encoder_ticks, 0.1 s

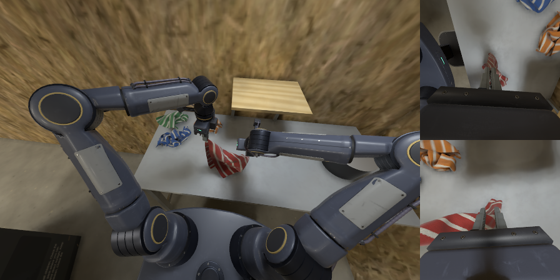R joints 28 40 65 123 90 -63 85, 453 -109 175, 50 0 -87, 1 -100 0, 20. L joints 10 31 53 97 -40 82 -46, 416 82 266, 0 0 -100, 99 -17 0, 2. Torso joints 524. Base. Head 8 52. Camera 47 10 731, 61 9 -79, 14 -99 0
2371,2507,2793,3450,3071,1332,3018,20,2167,2402,2652,3151,1594,2976,1525,2,524,0,0,2048,2140,2639

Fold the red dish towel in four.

2388,2495,2803,3456,3073,1343,3006,39,2146,2391,2665,3065,1613,3064,1495,3,524,0,0,2048,2138,2639
